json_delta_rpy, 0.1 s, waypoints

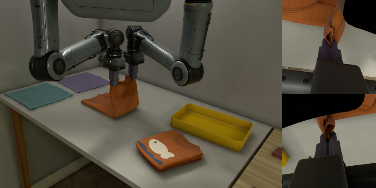R 333 -28 172, 0 -1 -100, 57 82 0, 6. L 233 48 169, -1 0 -100, -58 -82 1, 4. Base. Camera -871 -133 612, 91 5 -40, 8 -100 6

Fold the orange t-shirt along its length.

{"right": {"position": {"x": 0.2, "y": 0.2, "z": 27.5}, "grip": 0.07}, "left": {"position": {"x": 0.0, "y": 0.0, "z": 27.7}, "grip": 0.00}, "base": {"forward": 0.0, "left": -0.1, "turn_left": 0.0}}
